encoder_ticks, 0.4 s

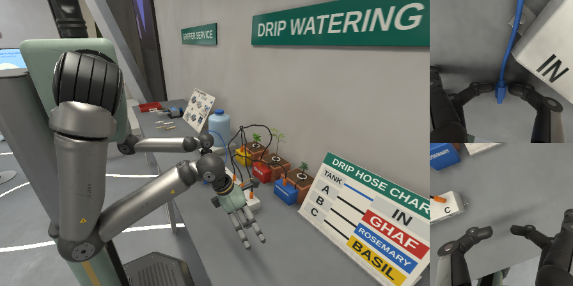R joints -22 9 -2 134 42 -85 71, 399 -331 937, 43 -14 -89, -29 -96 0, 28, tips 0 -23 129, 23 103 129, 0 22 131, -23 101 131. L joints 2 -2 -27 93 11 -96 139, 433 57 800, -3 -2 -100, 53 -85 0, 21, tips 0 20 129, 23 -102 129, 0 -19 130, -23 -102 129. Torso joints 861. Base. Camera 115 -714 1452, 38 80 -46, 90 -44 -3
1792,2147,2028,3573,2527,1080,2853,28,0,-23,129,23,103,129,0,22,131,-23,101,131,2072,2029,1742,3104,2170,953,3624,21,0,20,129,23,-102,129,0,-19,130,-23,-102,129,861,0,0,2048

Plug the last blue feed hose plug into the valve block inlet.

1793,2148,2027,3573,2527,1080,2855,28,0,-24,129,23,103,129,0,22,131,-23,104,128,2071,2029,1743,3102,2170,954,3624,12,0,16,129,23,-103,129,0,-13,130,-23,-102,129,861,0,0,2048
